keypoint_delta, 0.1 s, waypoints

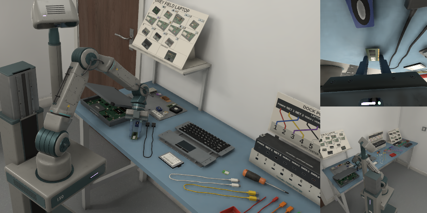R -46 997 1502, -5 80 -60, 100 0 -9, 29. Base. Camera 1013, 4 48 87, 100 -8 0

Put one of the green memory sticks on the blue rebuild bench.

R500501499492500503508500502 B500500500
